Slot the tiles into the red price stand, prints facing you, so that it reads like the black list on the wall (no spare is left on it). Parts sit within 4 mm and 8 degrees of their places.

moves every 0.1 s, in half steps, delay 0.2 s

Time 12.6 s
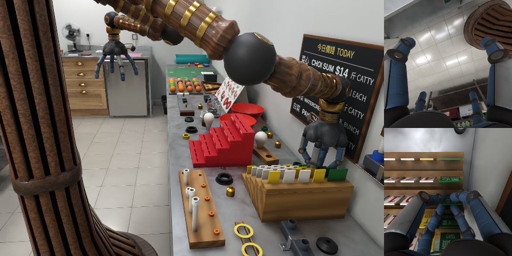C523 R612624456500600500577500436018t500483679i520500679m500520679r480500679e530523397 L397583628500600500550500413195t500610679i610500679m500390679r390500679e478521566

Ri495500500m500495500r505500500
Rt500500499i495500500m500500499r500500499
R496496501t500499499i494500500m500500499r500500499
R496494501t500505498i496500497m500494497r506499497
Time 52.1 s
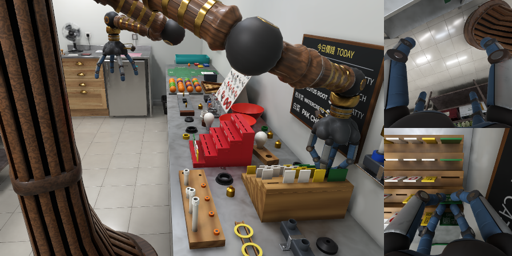C523 R613616444499600500577501436020t500481679i522500679m500520679r479500679e530516388 L397583628500600500550500413195t500610679i610500679m500390679r390500679e478521566

R496500501t500505500i495500500m500495500r505500500
Rt500505500i495500500m500494500r505500500
Rt500499500i495500500m500499500r501500500
Rt500499499i495500500
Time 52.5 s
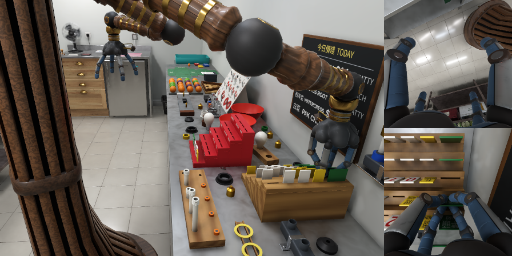C523 R613618443499600500577500436009t500486680i516500679m500515680r485500680e530516389 L397583628500600500550500413195t500610679i610500679m500390679r390500679e478521566

R498496501t500501499i499500499m501497498r503499499
R498492501t500508497i494500496m501490495r510499495
R497484500t500512494i488501492m501483491r516500491
R496476501t500514492i482501489m501480488r520499488
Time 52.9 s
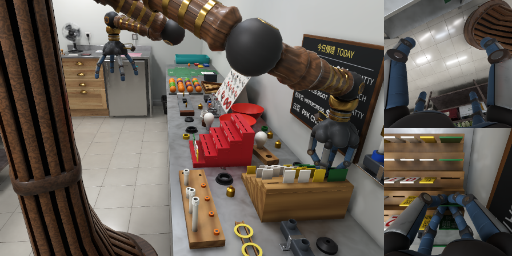C523 R614618444499600500577500436010t500486679i514500679m499515680r485500680e530516389 L397583628500600500550500413195t500610679i610500679m500390679r390500679e478521566

R496460501m501481489
R497438500i484501490r518498489
R493422505500498500500i485501491e508462484
R486414515500494500500e511456485
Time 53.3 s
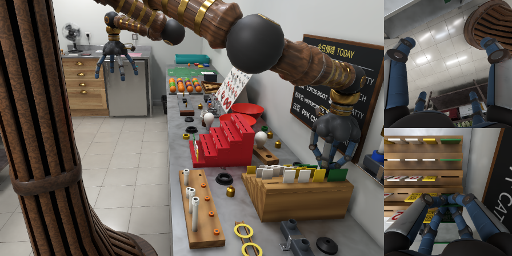C523 R613611443500600500577500436005t500488678i512499678m499512679r487501679e530514387 L397583628500600500550500413195t500610679i610500679m500390679r390500679e478521566

R465418534500484500500e507464485
R439432563501472502500e502476489
R417450583501464502500e507484500
R408466592498458501500e510492510
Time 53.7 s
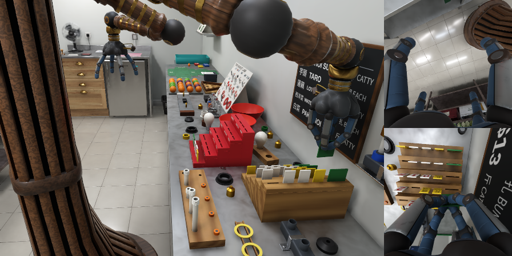C523 R606593451500600500584500446005t500488678i512499678m499512679r487501679e530505381 L397583628500600500550500413195t500610679i610500679m500390679r390500679e478521566

R406480596498456501500e515498521
R404490597501456502500e518502529
R404496597501456502500e521504537
R404500597501456502500e524506544
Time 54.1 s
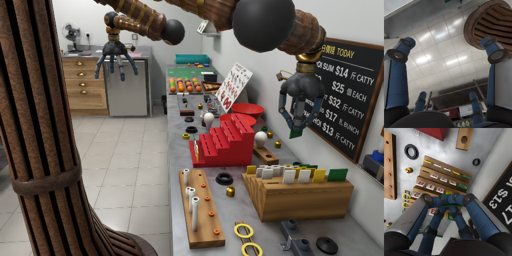C523 R589588468501600499596499471005t500488678i512499678m499512679r487501679e531503381 L397583628500600500550500413195t500610679i610500679m500390679r390500679e478521566

R403506598500454503500t500512493i485502491r518497489e528508554
R404508597501456502500e528510561
R404510597501456502500e527512566
R405514594501456502500e526514575
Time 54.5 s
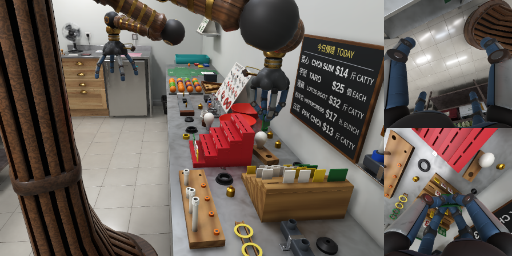C523 R566589492501600500600500510005t500488678i512499678m499512679r487501679e537505393 L397583628500600500550500413195t500610679i610500679m500390679r390500679e478521566

R405518594501456502500e526514582
R406520593501458502500e523518589
R406524593500458500500e521518595
R408530592500458500500m501483490r518496489e514522600
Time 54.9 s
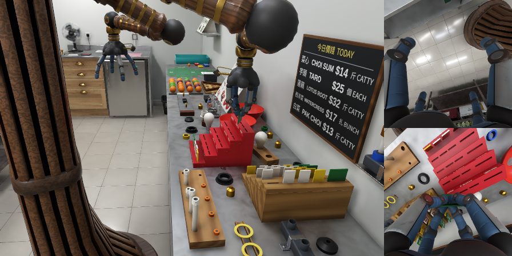C523 R548592510500600500592500538005t500488678i512499678m499512679r487501679e542506405 L397583628500600500550500413195t500610679i610500679m500390679r390500679e478521566

R411538589501458502500e508524602
R413544586501460502500e502526599
R426548572502466499500e495526589
R443550555502474499500e490526569
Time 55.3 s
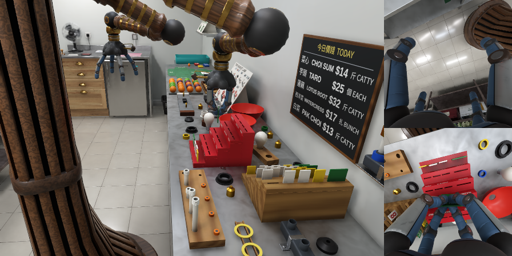C523 R526601533499600499573501568005t500488678i512499678m499512679r487501679e545512432 L397583628500600500550500413195t500610679i610500679m500390679r390500679e478521566

R464546533503484500500e488524542
R482540513503494500500
R494526502
hold
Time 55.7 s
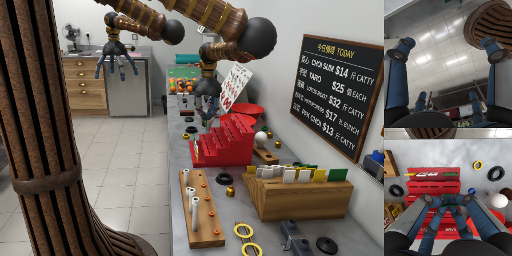C523 R518611541500600499563501577005t500488678i512499678m499512679r487501679e543516443 L396583628500600500550500413195t500610679i610500679m500390679r390500679e478521566

hold
hold
Ri485503491m502483490r518495489
hold
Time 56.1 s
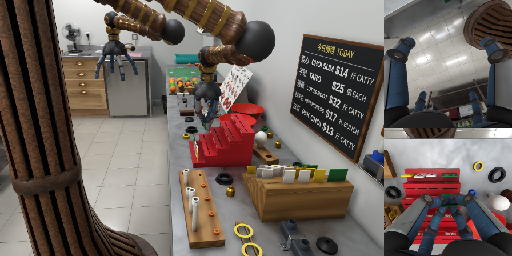C523 R518613541500600500563500577005t500488678i512499678m499512679r487501679e542518443 L397583628500600500550500413195t500610679i610500679m500390679r390500679e478521566

R499500498500498500500
R499500496
R499498496500500500500
hold
hold
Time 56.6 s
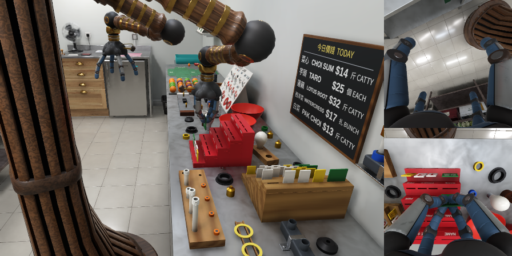C523 R518613541500600500563500578005t500488678i512500678m499512679r487501679e542518443 L397583628500600500550500413195t500610679i610500679m500390679r390500679e478521566

hold
R497518500500502500500
R497536500500504500500
R499542498
R499536498e493514507
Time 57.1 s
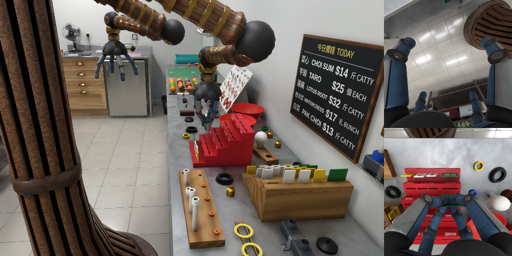C523 R518615541500600500563500577005t500488678i512500678m499512679r487501679e542519443 L397583628500600500550500413195t500610679i610500679m500390679r390500679e478521566

R499530498t499512493r518494489
R497522500
R499518498
R499516498
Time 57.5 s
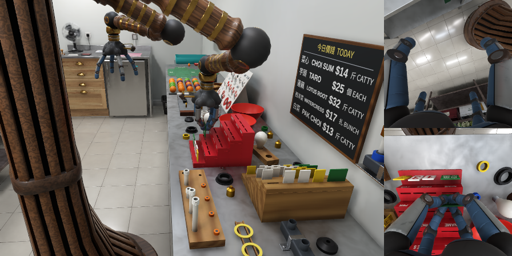C523 R518624541499600500564500577005t500488678i512499678m499512679r487501679e540524444 L397583628500600500550500413195t500610679i610500679m500390679r390500679e478521566

R499516498
R497516500
R497510500
hold
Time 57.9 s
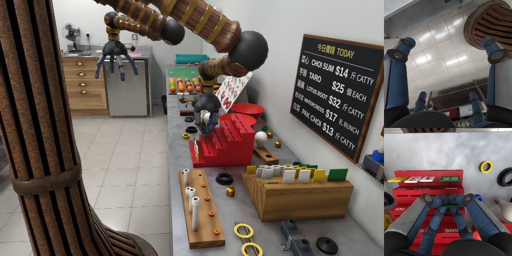C523 R518627541499600500564501577005t500488678i512499678m499512679r487501679e539525444 L397583628500600500550500413195t500610679i610500679m500390679r390500679e478521566

hold
R499500498t499510495i489503493m502487493r514496492
Rt500503499i496501498m501496498r505498498
Rt500499500i501500500m500501500r499500500
Ri501500500m500501500r499500500
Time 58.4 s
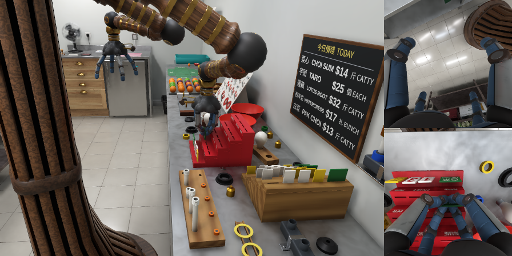C523 R518629541500600500564500577005t500488679i512499678m499513679r487501679e538526444 L397583628500600500550500413195t500610679i610500679m500390679r390500679e478521566

Rt500498499i502500499m500501499r498499499
R499496498t500498499i502501499m501502499r498499499
R498484497t500494500i506501500m501506500r494499500
R498468497t500487500i514501501m501514500r488499500e510484500
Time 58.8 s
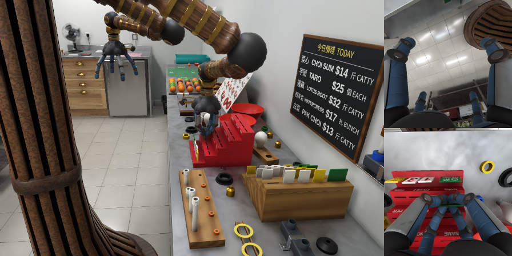C523 R518629541500600500564500577009t500486679i514499678m498514679r485501679e538526444 L397583628500600500550500413195t500610679i610500679m500390679r390500679e478521566

R501452494502504499500t500487500r488499500e514476495
R507438485502508499500t500492500i508500501m501508500r492500500
R526436457500520500500i503500501
R542442428498534501500e508478421
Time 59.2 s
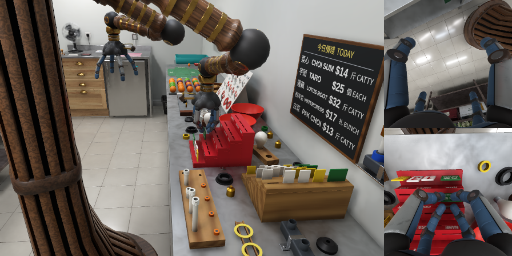C523 R518623541500600500565500576030t500475678i525500678m499524678r476500678e540523443 L397583628500600500550500413195t500610679i610500679m500390679r390500679e478521566

R555452408498546501500e501482401
R561462399500550500500e490488392
R565472395500552500500e482492391
R565478395500552500500e475492395
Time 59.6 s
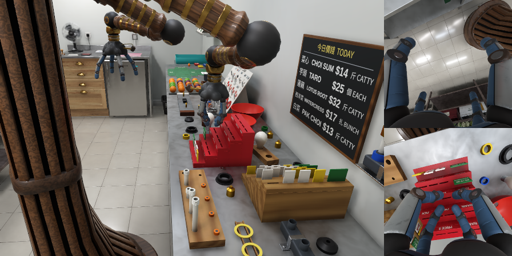C523 R528609524500600501584499554036t500472679i528500679m500527678r472500678e541518419 L397583628500600500550500413195t500610679i610500679m500390679r390500679e478521566

R564484396498552501500e468494403
R564486396498552501500e464496411
R564490396497552500500e460498416
R564494396499552498500e459498424
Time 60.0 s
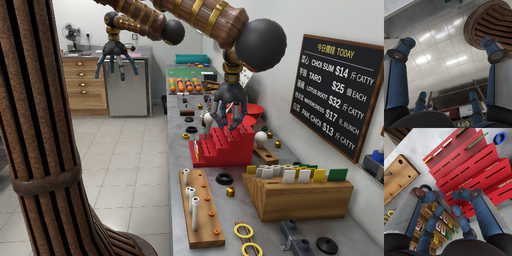C523 R544605501500600501599500517036t500472679i528500679m500527678r472500678e533516396 L397582628500600500550500413195t500610679i610500679m500390679r390500679e478521566

R564496396500552500500e458498430
R564500396500552500500e457502440
R564504396497552500500e459504448
R562510400497552500500e461508459
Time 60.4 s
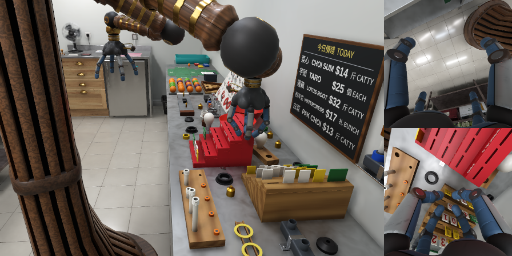C523 R556604481500600501598500482036t500472679i528500679m500527678r472500678e526516382 L397583628500600500550500413195t500610679i610500679m500390679r390500679e478521566

R555516412499546498500e468508469
R544520427499536498500
R527524452499524498500
R513524474499514498500
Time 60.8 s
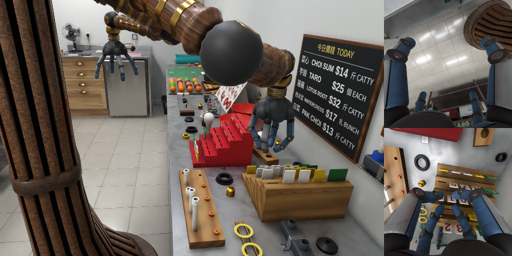C523 R571606459500600501584501446036t500472679i528500679m500527678r472500678e516517371 L397583628500600500550500413195t500610679i610500679m500390679r390500679e478521566

R503514490
hold
R498498501
hold
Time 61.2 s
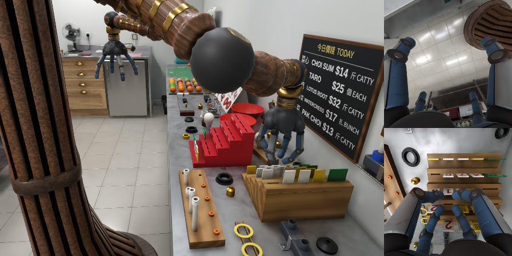C523 R575611452500600501577500436036t500472679i528500679m500527678r472500678e513520370 L397583628500600500550500413195t500610679i610500679m500390679r390500679e478521566

R498500501t500502500i497500500m500498500r502500500
R498514504t500504500i495500500m500496500r504500500
R496530505t500504500i495500500
R496542505t500504500i495500500m500496500r504500500e505516518
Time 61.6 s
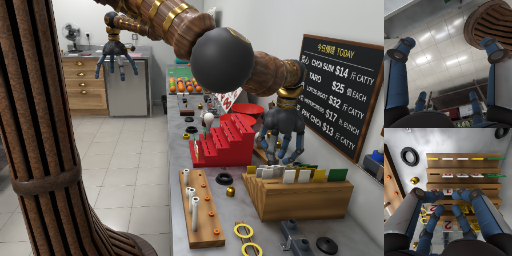C523 R575613452500600500577500436033t500474679i526500679m500526679r474500679e513521370 L397583628500600500550500413195t500610679i610500679m500390679r390500679e478521566

R498546504t500504500i495500500m500496500r504500500
R500536503500500500500t500504500i494500500m500496500r504500500
R496524501t500504500i494500499m500495500r505500500
R496512501t500505500i494500499m500495500r505500500
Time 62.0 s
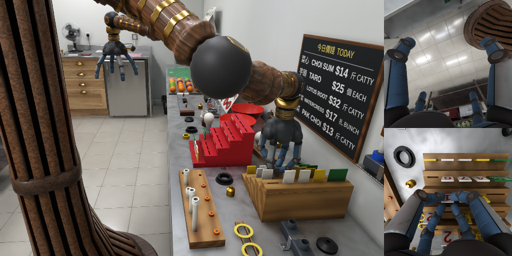C523 R576622453500600500577500436024t500478679i521500679m500522679r478500679e513523373 L397583628500600500550500413195t500610679i610500679m500390679r390500679e478521566

R496504501t500504500i494500500m500495500r505500500
R498500501t500505500m500495500r505500500
Rt500505500i495500500m500495500r505500500
Rt500505500i500500499m500500499r505500500
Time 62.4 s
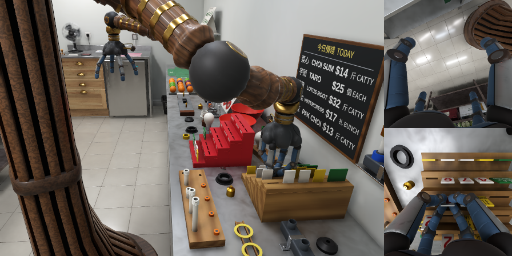C523 R575624453500600500577500436013t500484679i514500679m500516679r483500679e513525374 L397583628500600500550500413195t500610679i610500679m500390679r390500679e478521566

Rt500501500i497501499m500497499r502499499
R497494500t500504497i490501495m501491495r509499495
R497488500t500508494i483501491m501484491r515499491
R496480501t500512493i481501488m501481489r518499489
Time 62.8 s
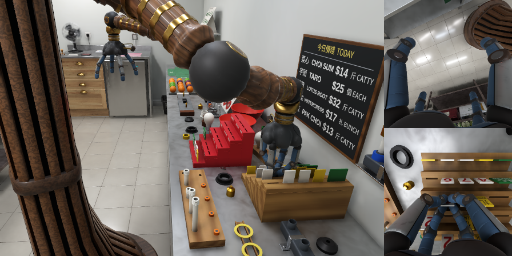C523 R576624453500600500577500436010t500486679i513500680m499516679r485501680e513525374 L397583628500600500550500413195t500610679i610500679m500390679r390500679e478521566

R496468501m501483490
R495446503500498500500r516499490e511474492
R490426510500494500500e517464490
R474416533500482500500m502484490e525462497
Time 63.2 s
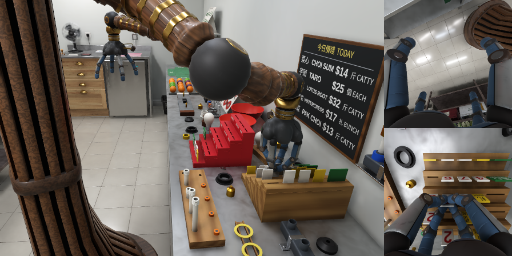C523 R575617453500600500577500437006t500488678i511499678m499513678r487501678e513522372 L397583628500600500550500413195t500610679i610500679m500390679r390500679e478521566

R455418558500466500500r516498490e533464509
R440432579498454501500e542466522
R431450590498446501500e548474537
R426466596500442500500e549482549
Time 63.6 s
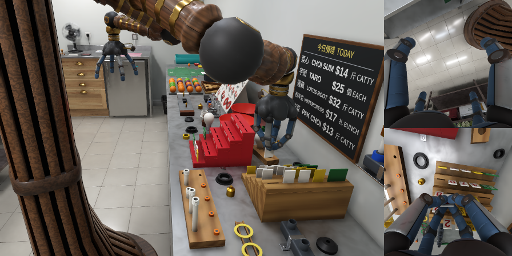C523 R569602461501600500588499452006t500488678i511499678m499513678r487501678e517516371 L397583628500600500550500413195t500610679i610500679m500390679r390500679e478521566

R424476597500442500500m503484491e552486559
R423486599500440503500e552492571
R424494600500440503500e553494578
R426500599501440502500e548498586
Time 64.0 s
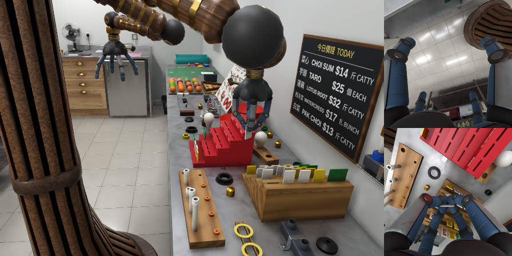C523 R551595485501600500600499500006t500488678i511499678m499513678r487501678e530511384 L397583628500600500550500413195t500610679i610500679m500390679r390500679e478521566

R424506597500440500500e544502594
R423516599500440500500e540506602
R424524597501442502500e533510606
R430534591501446502500e524516603
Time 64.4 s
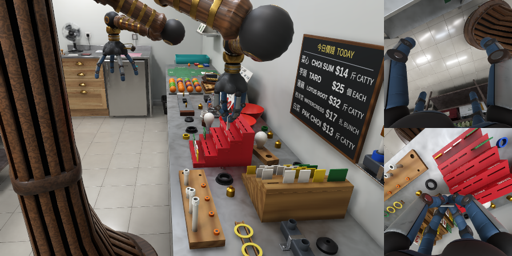C523 R537596504501600499592500539006t500488678i511499678m499513678r487501678e538510399 L397583628500600500550500413195t500610679i610500679m500390679r390500679e478521566

R437542581502452499500i483502490m504484491r515497491e515518597
R451548559502464499500e506520574
R468548537503476500500e497522551
R483542517501488502500
